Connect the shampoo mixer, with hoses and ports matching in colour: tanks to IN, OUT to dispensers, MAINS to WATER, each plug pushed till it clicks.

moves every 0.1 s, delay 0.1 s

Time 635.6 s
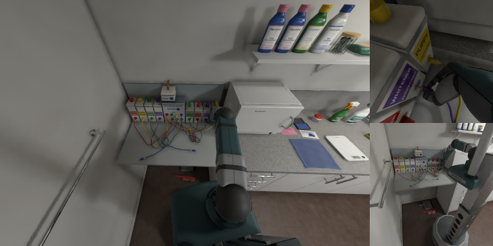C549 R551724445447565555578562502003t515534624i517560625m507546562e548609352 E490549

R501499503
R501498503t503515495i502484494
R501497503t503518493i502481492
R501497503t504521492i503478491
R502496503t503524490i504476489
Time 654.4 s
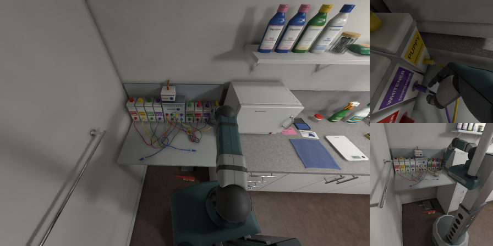C549 R551723441449560562576565500007t506533622i515566626m506545563e548605351 E490549

R500500500t506498502i500499500m500498505
Rm500498505
Rm500500503
Rm500500502
Rt501500500m500500502
Rm500500502
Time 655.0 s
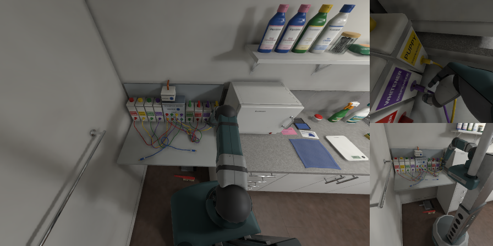C549 R551723441450560563576565498010t515529624i515566626m506543572e548605351 E490549

Rm500500502
Rm500501502
R499501501t500505500i500494500
hold
Ri500494500
Rt500504500i501494500
Rt500504500
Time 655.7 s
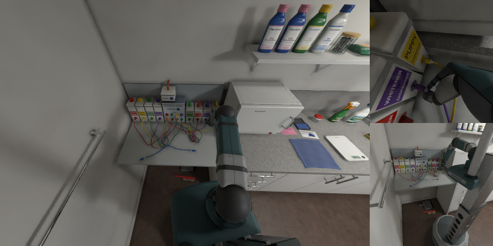C549 R551723441450560563576565498003t515533624i516560626m506544574e548605351 E490549

Rt500504500
Rt501504499i501495498
Rt501511496i502487495m500500498
Rt502517494i503481493m500500497
R500499502m500500497
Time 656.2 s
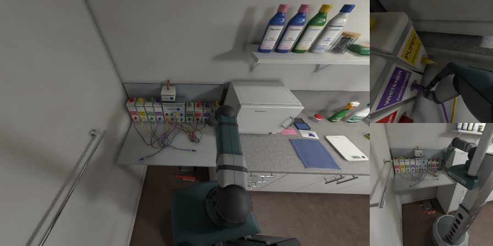C549 R551723441450560563576565498000t515537624i516555625m506544573e548605351 E490549

R500499504t502517493i504482492m500500497
R500498506t501514495i502486494m500500497
R499498507t501509497i502491497m500500497
R499498509t500507498i501493498m500500497
R499498510501499500500m500500497
